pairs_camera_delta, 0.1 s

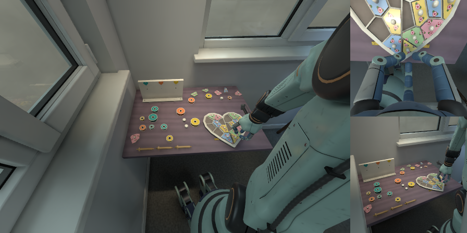R 347 88 622, 3 54 84, 92 31 -23, 17, tips 0 -16 147, 15 9 146, -14 8 147. Base. Camera 632, 0 -61 -79

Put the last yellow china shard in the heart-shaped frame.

position x=-1 y=+2 z=+3 rotation rx=-0.1 ry=-0.9 rz=-0.3 grip=-1 thumb thumb_x=+0 thumb_y=+1 thumb_z=+0 index index_x=+0 index_y=+0 index_z=+0 middle middle_x=+1 middle_y=+0 middle_z=+0
